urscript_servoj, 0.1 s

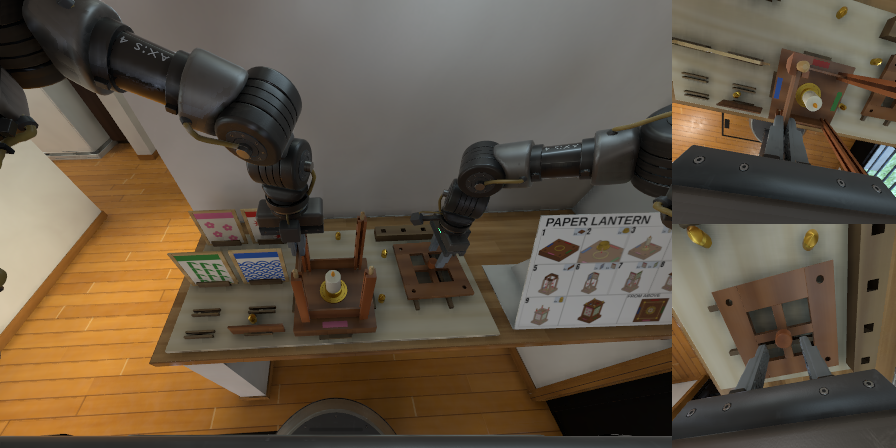R joints 101 33 -124 101 -61 4 62, 521 -279 93, 0 0 -100, 100 7 0, 44. L joints 121 10 -115 117 -59 18 19, 433 72 244, 0 0 -100, 5 -100 0, 4. Torso joints 698. Base. Head 0 48. Camera 129 -8 657, 67 0 -74, 0 -100 -1
servoj([1.7553, 0.5676, -2.1634, 1.7575, -1.0625, 0.0635, 1.0872]) # right
rq_move(152) # right
servoj([2.1057, 0.1678, -2.0126, 2.0484, -1.0220, 0.3202, 0.3277]) # left
rq_move(245) # left
set_torso([0.698])
set_base([0.000, 0.000, 0.0000])
set_head([0.0003, 0.8362])

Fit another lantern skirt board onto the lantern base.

servoj([1.7560, 0.5675, -2.1628, 1.7599, -1.0633, 0.0627, 1.0895]) # right
servoj([2.0115, 0.1739, -2.0473, 2.0576, -0.9957, 0.2042, 0.3187]) # left
rq_move(241) # left
set_base([0.000, 0.000, -0.0004])
